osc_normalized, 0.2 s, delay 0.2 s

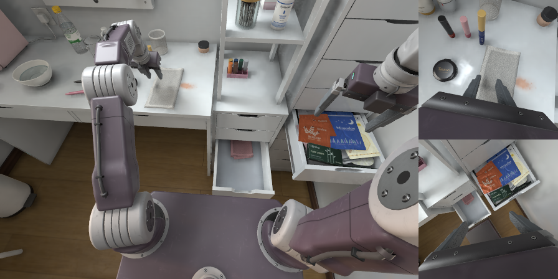R 324 -310 1004, 17 -6 -98, -34 -94 0, 110. L 659 292 823, 40 0 -92, -1 -100 0, 40. Camera 11 5 1375, 52 4 -85, 7 -100 0

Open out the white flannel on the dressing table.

[0.002, 0.000, -0.001, 0.000, 0.000, 0.000, -1.00, 0.063, 0.045, -0.141, 0.004, -0.052, -0.001, 0.27]
